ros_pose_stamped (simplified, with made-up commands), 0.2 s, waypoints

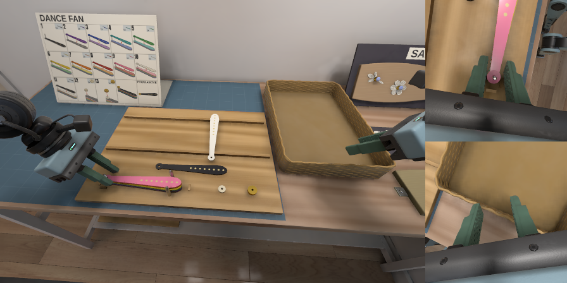R 489 -310 121, 42 29 -86, 56 -83 -1, 39. L 421 266 50, -2 -46 -89, -100 3 0, 24. Base. Camera 215 5 431, 65 4 -76, 6 -100 0
right_pose: {position: {x: 0.4888, y: -0.3101, z: 0.1211}, orientation: {x: -0.922, y: -0.284, z: -0.252, w: 0.081}}
right_gripper: {position: 0.0395}
left_pose: {position: {x: 0.4208, y: 0.2660, z: 0.0499}, orientation: {x: 0.677, y: -0.697, z: 0.164, w: 0.172}}
left_gripper: {position: 0.0239}
base: {forward: 0.0000, left: 0.0000, turn_left: 0.000}

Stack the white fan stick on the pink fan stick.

right_pose: {position: {x: 0.4887, y: -0.3102, z: 0.1211}, orientation: {x: -0.922, y: -0.284, z: -0.252, w: 0.081}}
left_pose: {position: {x: 0.4227, y: 0.2595, z: 0.0729}, orientation: {x: 0.691, y: -0.682, z: 0.170, w: 0.167}}
